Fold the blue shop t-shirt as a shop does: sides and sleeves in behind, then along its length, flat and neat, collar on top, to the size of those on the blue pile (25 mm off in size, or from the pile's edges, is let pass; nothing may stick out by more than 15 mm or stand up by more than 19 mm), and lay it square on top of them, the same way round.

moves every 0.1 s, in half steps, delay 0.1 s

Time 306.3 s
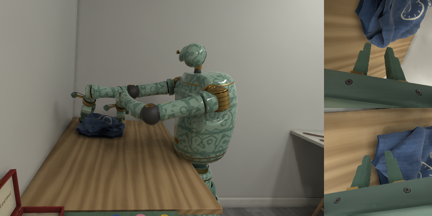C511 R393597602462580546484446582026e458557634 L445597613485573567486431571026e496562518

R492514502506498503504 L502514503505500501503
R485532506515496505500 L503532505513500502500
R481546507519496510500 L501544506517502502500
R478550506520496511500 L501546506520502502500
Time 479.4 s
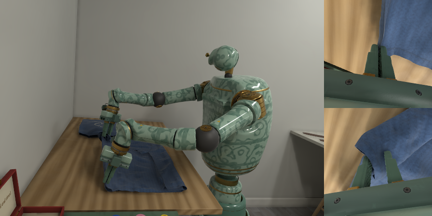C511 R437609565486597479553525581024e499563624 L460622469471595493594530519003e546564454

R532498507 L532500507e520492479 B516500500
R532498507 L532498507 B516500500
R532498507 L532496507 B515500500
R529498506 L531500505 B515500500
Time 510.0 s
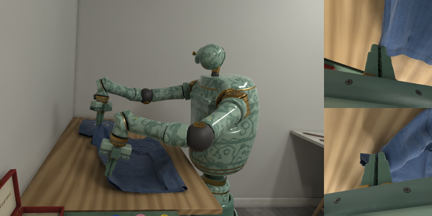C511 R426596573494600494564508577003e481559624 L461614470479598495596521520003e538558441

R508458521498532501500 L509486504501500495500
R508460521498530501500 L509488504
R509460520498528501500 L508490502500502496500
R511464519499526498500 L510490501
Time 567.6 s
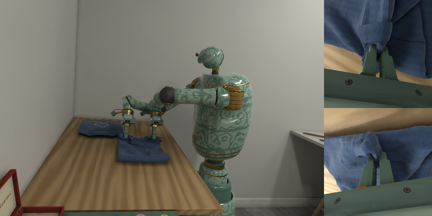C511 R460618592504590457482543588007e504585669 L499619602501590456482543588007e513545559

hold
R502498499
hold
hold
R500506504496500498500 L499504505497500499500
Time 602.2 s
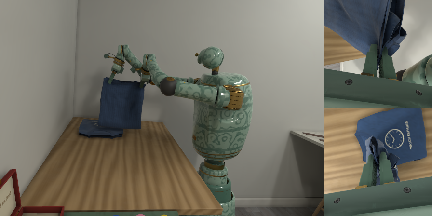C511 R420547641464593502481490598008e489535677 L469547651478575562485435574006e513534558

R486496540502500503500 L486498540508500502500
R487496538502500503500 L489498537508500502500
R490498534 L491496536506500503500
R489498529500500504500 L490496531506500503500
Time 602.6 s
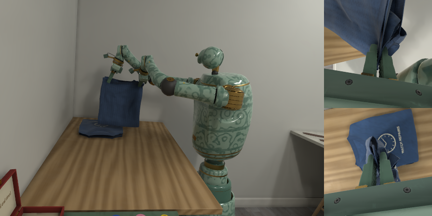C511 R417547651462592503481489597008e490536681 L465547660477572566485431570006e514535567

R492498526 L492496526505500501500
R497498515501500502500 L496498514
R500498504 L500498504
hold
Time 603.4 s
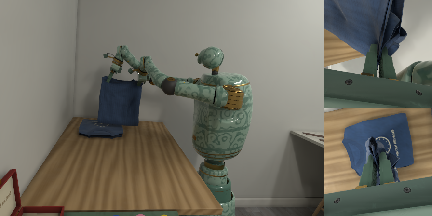C511 R415547656460592504481488597008e490536684 L464547665476569568486428568006e515535572

R500496500
R501496502
hold
hold
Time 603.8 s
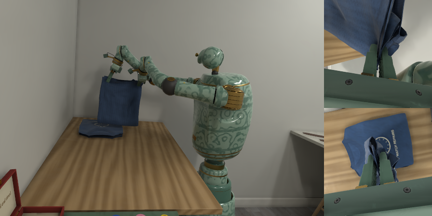C511 R415547656460592504481488597008e490536683 L464547665476569568486428568006e515535572

R502498499
hold
hold
hold
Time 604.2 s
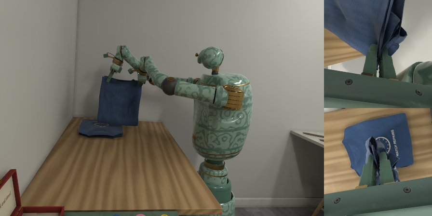C511 R415547656460592504481488597008e490536683 L463547665476569568486428568006e515535572

hold
hold
hold
hold
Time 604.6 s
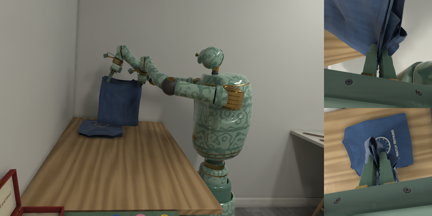C511 R415547656460592504481488597008e490536683 L463547665476569568486428568006e515535572

B502498500
B504494500
B507489500
B510484500
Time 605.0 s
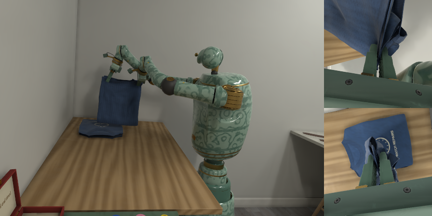C511 R413546657460592504481488597008e489536684 L462547666476569568486428568006e514535573

B513480500
B515477500
B517475500
B519472500
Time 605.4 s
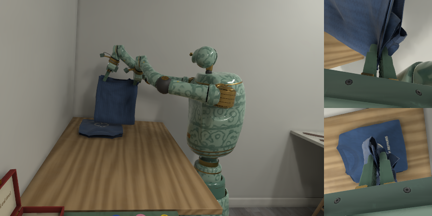C511 R406547665460592504481488597008e482536691 L455547674476569568486428568006e507535580

B521470500
B521468500
B521468500
B521468501
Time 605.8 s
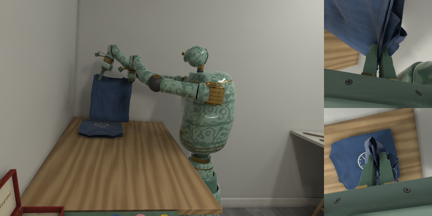C511 R394547676460592504481488597008e471536702 L443547686476569568486428568006e496535591

B521469500
B520470500
B519472500
B517475500
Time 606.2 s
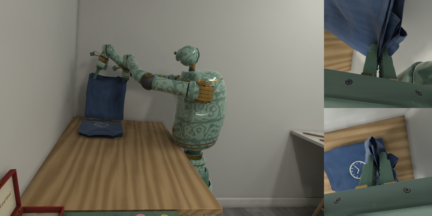C511 R383547687460592503481488597008e460536714 L432547697476569568486428568006e485535602

B515479500
B512482500
B509486500
B506490500
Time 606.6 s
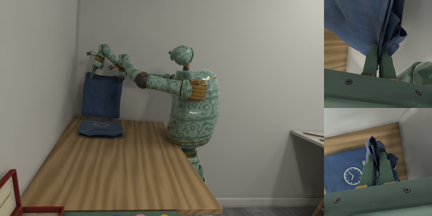C511 R376547695460592503481488597008e452536722 L424547704476569568486428568006e477535610

B504495500
hold
hold
hold
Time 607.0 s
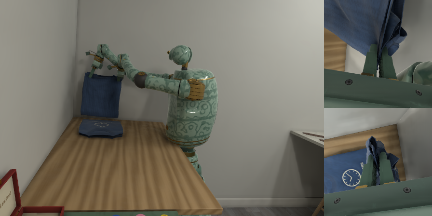C511 R374547696460592503481488597008e449536724 L423547706476569568486428568006e474535613

hold
hold
hold
hold
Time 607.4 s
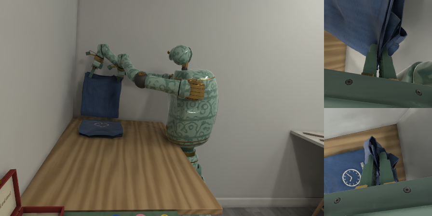C511 R374547696460592503481488597008e449536724 L423547706476569568486428568006e474535613

hold
hold
hold
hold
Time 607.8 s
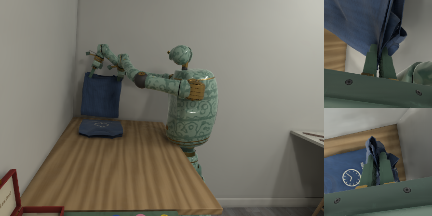C511 R374547696460592503481488597008e449536724 L423547706476569568486428568006e474535613

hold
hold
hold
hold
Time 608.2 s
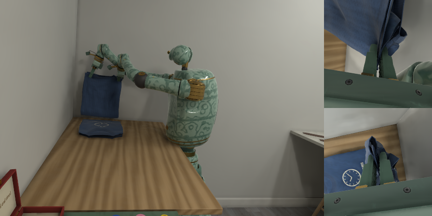C511 R374547696460592503481488597008e449536724 L423547706476569568486428568006e474535613

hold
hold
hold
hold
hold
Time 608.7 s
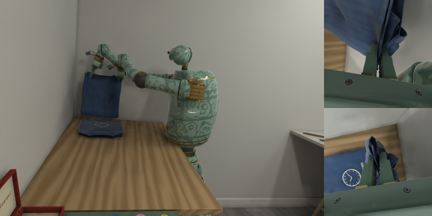C511 R374547696460592503481488597008e449536724 L423547706476569568486428568006e474535613

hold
R505502504 L504500507
R508506507503500501500 L507504512
R512508512504500500500 L508506518503500501500
R512510512 L509508520
R510512510504500500500 L508510518503500501500
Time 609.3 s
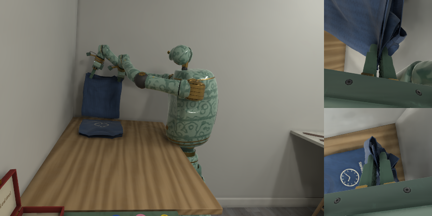C511 R375548698460592505481486597008e450537726 L424548708476569569486428568006e475535614

R509514511504500500500 L508512518503500501500
R508516509503500498500 L508514514504500502500
R506516506503500498500 L506518510504500502500
R505518504506500499500 L503520505
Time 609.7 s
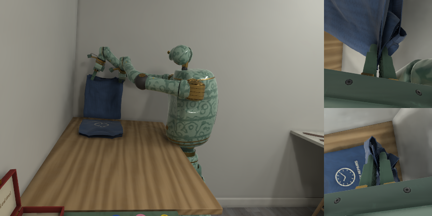C511 R377551700461592507481484597008e450540729 L425551712476567570487426566006e475537616

R504518502 L504520502503500501500
R501516502504500500500 L503516501
R502512499 L501514497
R501512490 L501512490
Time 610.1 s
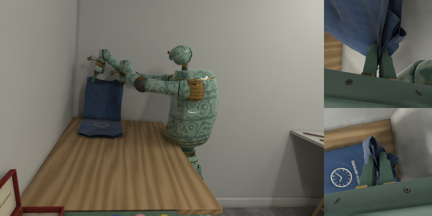C511 R377555701462592510481481596008e450542730 L425555713475566571487425565006e475541615

R503512485 L503512482
R505512476 L506512474
R505512469 L506512466
R507510464 L508510463
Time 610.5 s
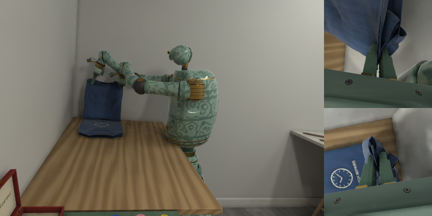C511 R378558698462592511481480596008e450544728 L426559709475566571487425565006e474544610

R507506461 L508508458
R506504459 L507508457502502499500
R506506459 L507508457
R507510461 L508508458
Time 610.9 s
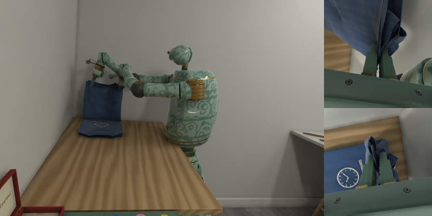C511 R379560690462592511481480596008e449545724 L427561701475566571487425565006e473548601

R507512464 L507512461
R506512466 L507514464
R507512468 L506514466
R506512474 L507512473
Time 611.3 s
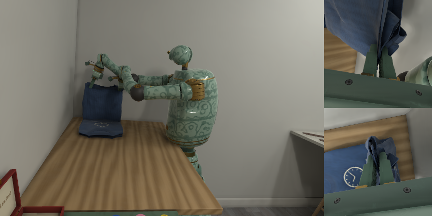C511 R380563682462592511481480596008e449546719 L428564692476565572487425564006e473551592

R504510479 L506510478
R505506488 L505506488
R502500496 L502500496
hold
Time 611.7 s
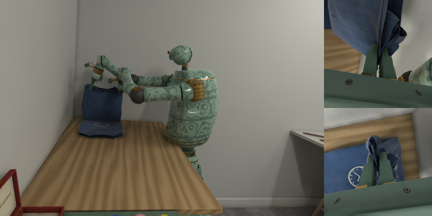C511 R381566677462592511481480596008e449547717 L429566687476565572487425564006e473553587

hold
hold
hold
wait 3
R503502489 L503502489498500501500
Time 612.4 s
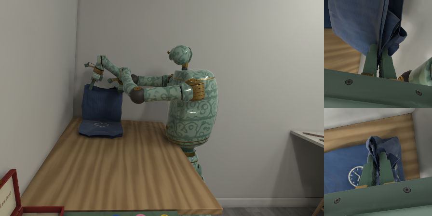C511 R381566677462592511481480596008e449547717 L429566687476566572487425565006e473553587

R504506479503500501500 L504506479
R505508472 L503508470
R504508467503500501500 L506510466497500499500
R505512465503500501500 L507514464
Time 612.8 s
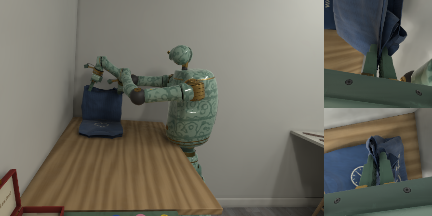C511 R381567673462592512481479596008e449547714 L430568683476566571487425565006e474554584

R507514464503500501500 L507516464497500499500
R507518464503500501500 L507518464497500499500
R505520465503500501500 L508520465497500499500
R505520469503500501500 L507522468497500499500
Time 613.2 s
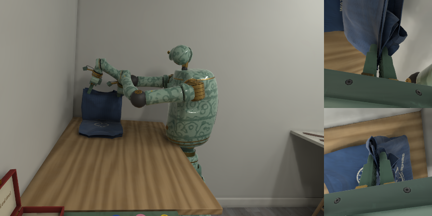C511 R382571665461591514481477595008e449547708 L431571675476568569487427567006e475556577

R506520471 L505520472497500499500
R507518475501500502500 L504518475
R503514482 L504514479497500499500
R503506489501500502500 L503508489
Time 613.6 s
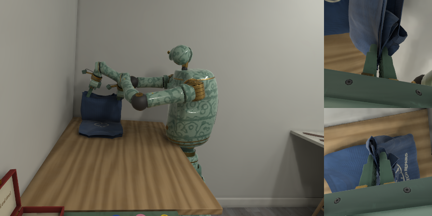C511 R383575659461591516481476595008e449549703 L432576669476569568486428568006e478559571

hold
hold
hold
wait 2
L502498499501500502500
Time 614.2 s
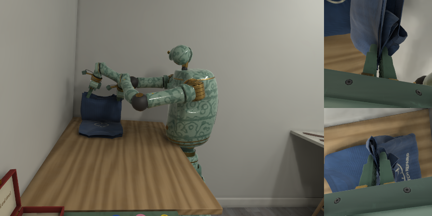C511 R383576658461591516481475595008e450549702 L432577668476570568486429569006e478559570

hold
hold
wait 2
R501498495 L502498496
R501498490 L502498492
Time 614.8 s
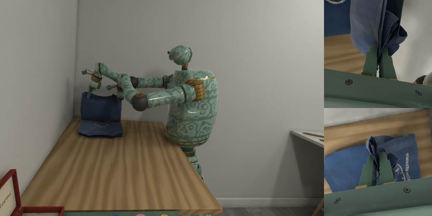C511 R383576658461591516481475595008e450549702 L432577668476569568487428568006e478560570

R504498486 L504498486
R504498484 L504498484
R504498484 L504496484
R503496485 L503496485
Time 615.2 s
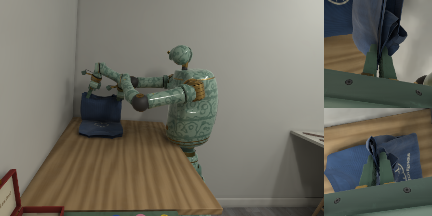C511 R383576656461591516481475595008e450549700 L432577666476569568487428568006e479560568

R504496486 L504498486
R503498489 L503498489
R503500494 L503498494
hold
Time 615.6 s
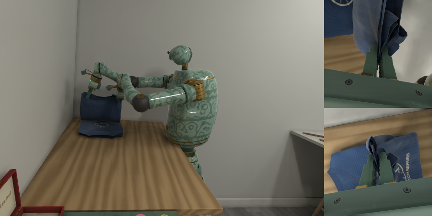C511 R384576653461591516481475595008e450548697 L433576662476569568487428568006e480560565

hold
R500498500502500499500
hold
R502498499500500500500
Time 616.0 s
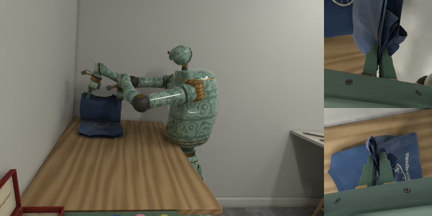C511 R384576653461591516481475595008e450548696 L433576662476569568487428568006e480560565

hold
hold
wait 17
R501498502
R500498504 L501498502 B500501500
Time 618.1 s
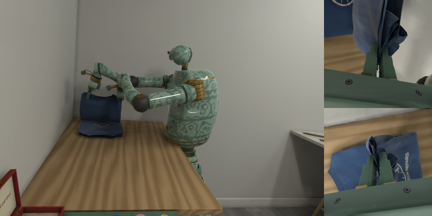C511 R384576652461591516481475595008e450548696 L433576662476569568487428568006e480560565

R500498507 L500498507 B500503500
R501498509 L500500512 B500505500
R499498514 L499500514 B500507501
R499498519 L498498517 B500508501
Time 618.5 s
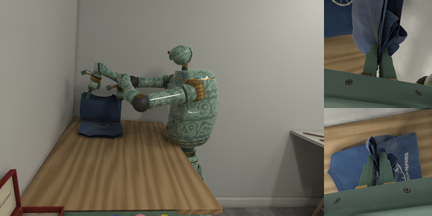C511 R384576653461591516481475595008e450548696 L433576662476569568487428568006e480559565

R499498522 L499498522 B500510501
R497498527 L498498524 B500512501
R497498530 L497498527501502502500 B501513501
R497498530 L498498529 B501514502
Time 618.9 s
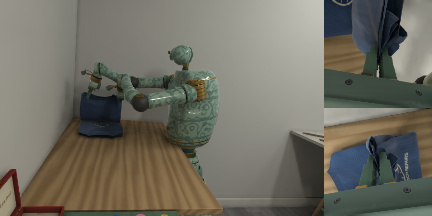C511 R384576653461591516481475595008e451549696 L433576662476569568486428568006e479559564

R496498533 L496498533 B500515502
R497498534500502500500 L496498533 B500516501
R497498534 L499498533 B500516501
R495500535 L497498534 B500516502
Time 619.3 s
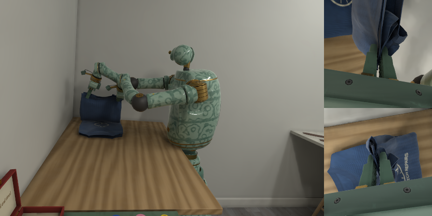C511 R384576653461591516481475595008e451550695 L432576662476569568487428568006e479559564

R497498534 L496498533 B500516502
R497496534 L498498532 B501516501
R498498532 L499498531 B501515501
R497500530 L497498530500502500500 B500513501
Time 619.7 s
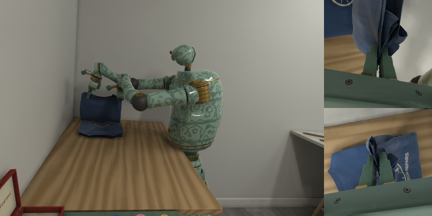C511 R384576653461591516481475595008e452551694 L433576662476569568487428568006e479558563

R497500527 L497498527 B500512501
R500498523500502500500 L500498523 B500511501
R499498519 L498498517 B500509501
R497498515 L499498514 B500507501
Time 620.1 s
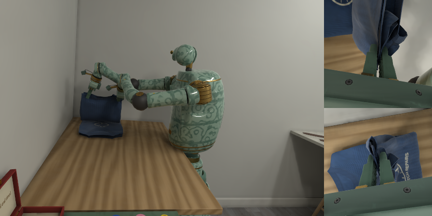C511 R384576653461591516481475595008e453552692 L433576662476569568487428568006e479557563

R498498513 L500498512 B500505501
R500498507 L500498507 B500504500
R502498503
L503498501
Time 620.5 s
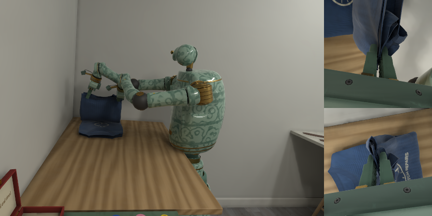C511 R384576652461591516481475595008e454552691 L433576662476569568487428568006e480557563

hold
hold
hold
hold
